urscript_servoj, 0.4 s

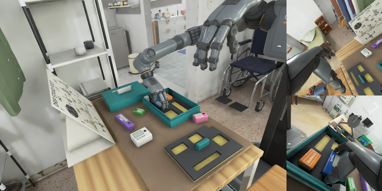R joints 38 64 -35 77 108 -80 -80, 570 -353 864, 2 0 -100, 3 100 0, 84, tips 17 -3 123, 28 97 124, 6 97 124, -14 42 57. L joints 104 47 -70 80 -102 83 -124, 607 -9 1187, 0 0 -100, -100 0 0, 96, tips 17 13 122, 29 -106 123, 6 -107 125, -18 -107 121. Torso joints 648. Camera 953 249 1330, -39 -77 -50, -85 51 -13
servoj([0.6646, 1.1151, -0.6105, 1.3392, 1.8886, -1.3964, -1.3908]) # right
rq_move(33) # right
set_thumb([0.017, -0.003, 0.123]) # right
set_index([0.028, 0.097, 0.124]) # right
set_middle([0.006, 0.097, 0.124]) # right
set_ring([-0.014, 0.042, 0.057]) # right
servoj([1.8176, 0.8148, -1.2271, 1.3885, -1.7855, 1.4519, -2.1621]) # left
rq_move(0) # left
set_thumb([0.017, 0.013, 0.122]) # left
set_index([0.029, -0.106, 0.123]) # left
set_middle([0.006, -0.107, 0.125]) # left
set_ring([-0.018, -0.107, 0.121]) # left
set_torso([0.648])

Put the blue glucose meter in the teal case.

servoj([0.6660, 1.1309, -0.6005, 1.3604, 1.8960, -1.4050, -1.3738]) # right
rq_move(17) # right
set_thumb([0.017, -0.007, 0.123]) # right
set_index([0.028, 0.100, 0.124]) # right
set_middle([0.006, 0.102, 0.124]) # right
set_ring([-0.013, 0.041, 0.057]) # right
servoj([1.8176, 0.8158, -1.2269, 1.3901, -1.7854, 1.4520, -2.1614]) # left
